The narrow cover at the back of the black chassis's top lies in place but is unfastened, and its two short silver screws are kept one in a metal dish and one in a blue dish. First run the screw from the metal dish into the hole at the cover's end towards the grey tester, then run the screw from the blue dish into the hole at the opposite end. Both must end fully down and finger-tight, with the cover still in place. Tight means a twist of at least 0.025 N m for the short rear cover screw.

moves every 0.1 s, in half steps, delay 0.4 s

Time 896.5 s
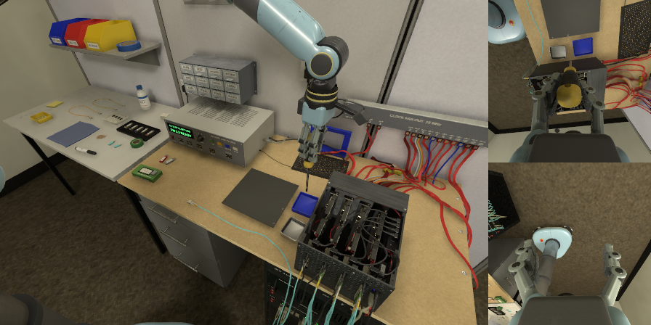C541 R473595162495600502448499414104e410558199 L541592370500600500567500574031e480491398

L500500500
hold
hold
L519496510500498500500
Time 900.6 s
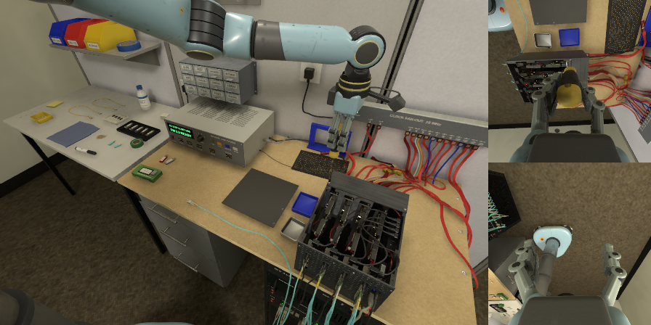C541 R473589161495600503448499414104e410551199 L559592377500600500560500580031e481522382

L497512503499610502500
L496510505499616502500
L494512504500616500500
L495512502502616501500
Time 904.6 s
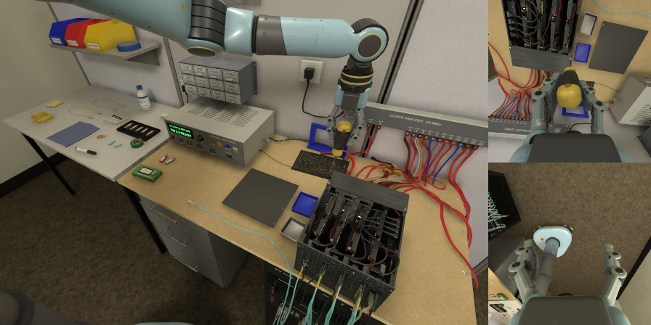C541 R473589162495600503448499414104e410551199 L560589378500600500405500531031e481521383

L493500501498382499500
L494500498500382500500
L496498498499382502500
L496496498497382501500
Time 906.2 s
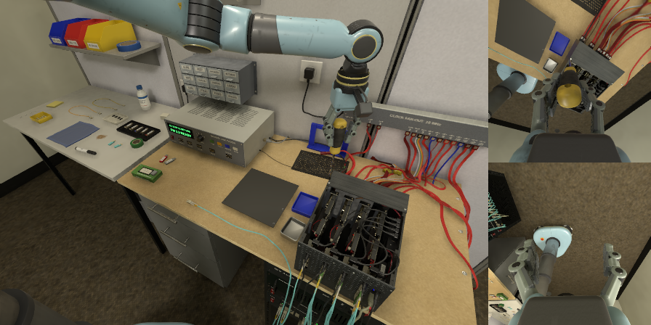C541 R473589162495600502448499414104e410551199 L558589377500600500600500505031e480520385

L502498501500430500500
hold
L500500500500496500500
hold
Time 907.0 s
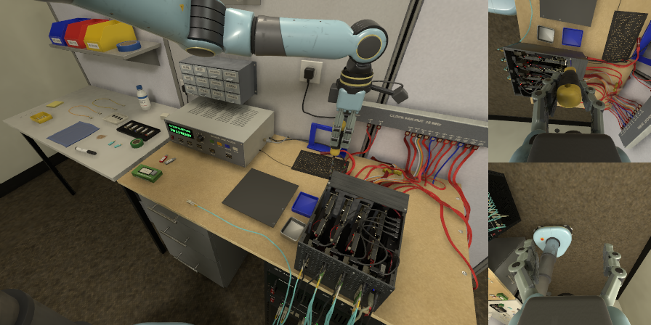C541 R473589161495600503448499414104e410551199 L560589377500600500543500590031e481521383

hold
L500504500
L500510500
L501512498
L500510500
L498510499
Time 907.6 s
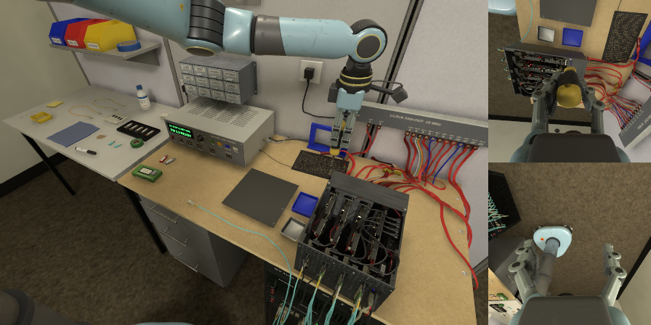C541 R473589161495600503448499414104e410551199 L559589377500600500543500590031e481521383

L498510499500508500500
L496510500500548500500
L496510500500592500500
L493510501500614500500
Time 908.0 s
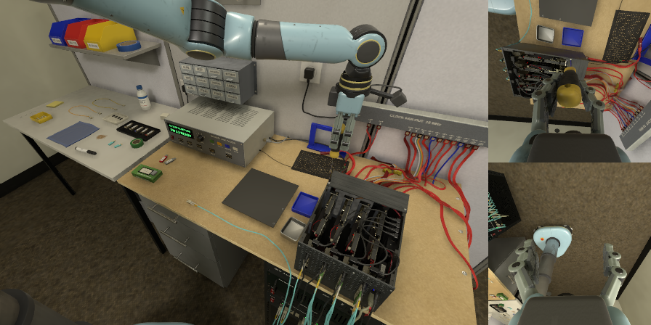C541 R473589161495600503448499414104e410551199 L560591377500600500543500590031e481522382

L494510499502618501500
L494510499502620501500
L494510504500620500500
L498510506499620502500
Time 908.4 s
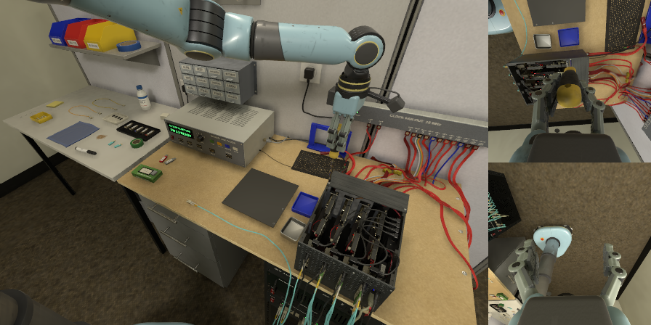C541 R472589161495600503448500414104e410551199 L559592377500600500571500570031e481523382

L498510504501620503500
L497510503502620501500
L498510506500620500500
L501510507499620502500
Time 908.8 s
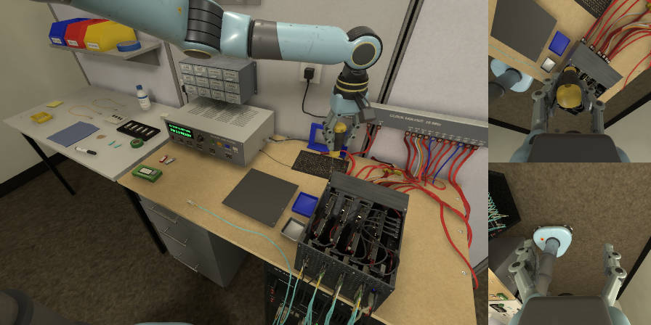C541 R472589161495600503448500414104e410551199 L558592377501600501600499502031e480522384

L501510507499620502500
L500510504500620500500
L502510501502620501500
L502510501502620501500
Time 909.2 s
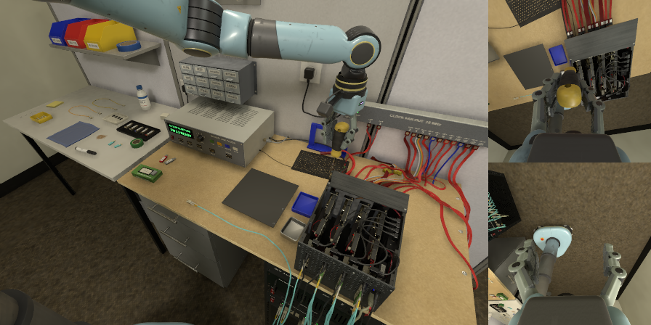C541 R472589161495600503448500414104e410551199 L558592378501600500556500417031e480522384

L501510503500620500500
L502510501500618500500
L502510501500618500500
L503510497502620501500
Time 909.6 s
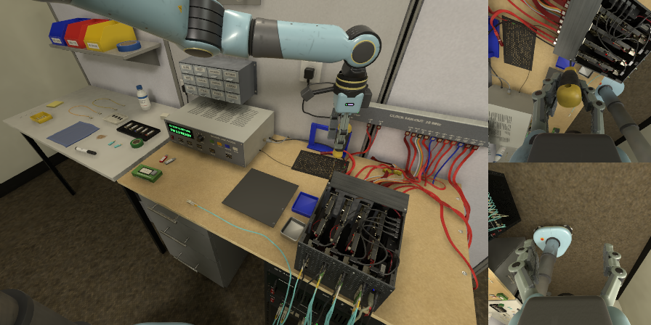C541 R472589161495600503448500414104e410551199 L559592379500600500472500404031e481522383

L502510496502620501500
L502510496502620501500
L499510497500620500500
L499510497500620500500
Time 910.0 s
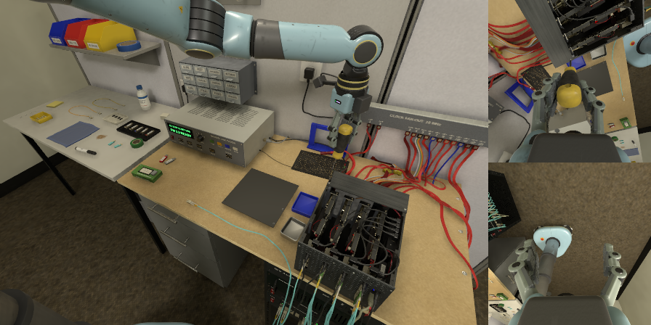C541 R472589161495600503448500414104e410551199 L560592379501600500409500460031e481522382

L498510495502620501500
L498510495502620501500
L500510496501612503500
L498510499499570502500
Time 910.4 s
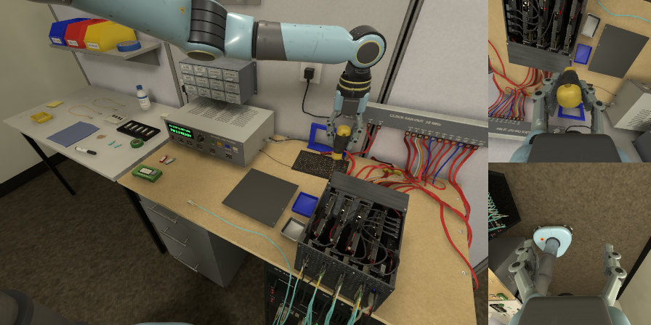C541 R472589161495600503448500414104e410551199 L560592378501600500411500545031e482523381

L498508499500526500500
L498500499500506500500
L497492501500494500500
L498484504498452499500
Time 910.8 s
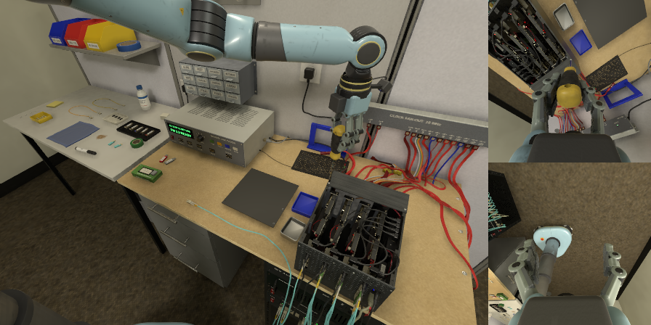C541 R472589161495600503448500414104e410551199 L560592377500600500476500597031e482523381

L498480504498408499500
L502486505499386502500
L502494505499382502500
L499498502500382500500
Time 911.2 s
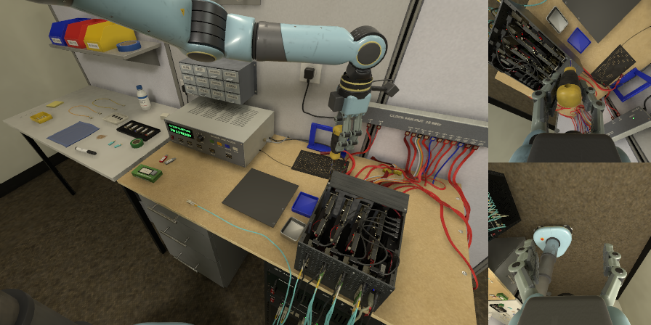C541 R473589162495600503448499414104e410551199 L560591377500600501485499599031e481523381

L496498505500382500500
L493498506498382499500
L493498506498382499500
L496500500500382500500
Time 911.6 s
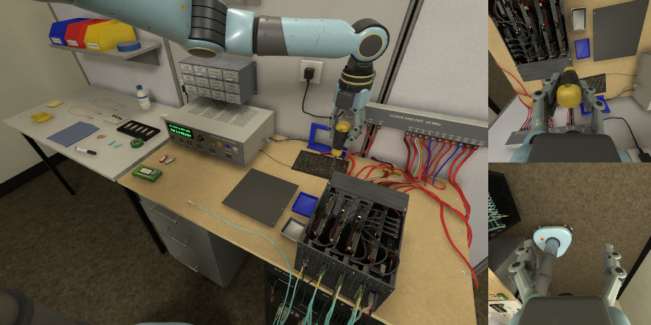C541 R473589161495600503448499414104e410551199 L560589378500600500421500561031e482521382

L498498499499382502500
L495498502497382501500
L491498501498382499500
L493500497500382500500
